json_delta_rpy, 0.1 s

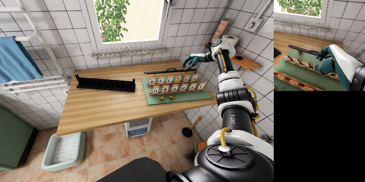R 495 -631 165, 17 50 -85, 94 -33 0, 20, tips 15 30 124, 24 64 125, 6 64 125, -10 41 66, -21 39 60. Base. Camera 88 -44 570, 62 -33 -72, -45 -89 2

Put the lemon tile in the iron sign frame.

{"arm": {"position": {"x": 2.9, "y": 0.6, "z": -12.8}, "grip": 0.20}}
